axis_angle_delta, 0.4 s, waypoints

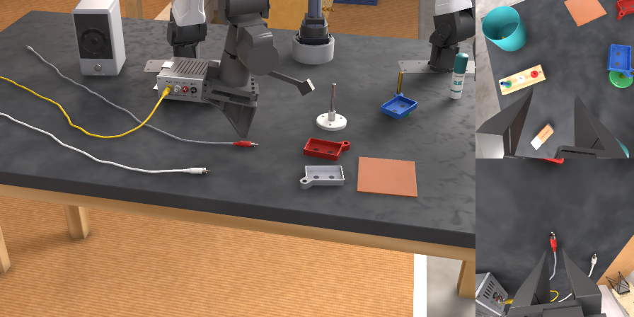R 419 -154 38, 7 -24 -97, 100 5 6, 28. L 320 330 97, 51 -23 -83, -65 -73 -20, 75. Camera 1470 -117 650, -84 -4 -54, -4 100 -1

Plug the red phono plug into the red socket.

right position: -0.1 0.0 -2.0; rotation: -0.20 0.97 0.15 0.3
left position: 0.0 0.0 0.0
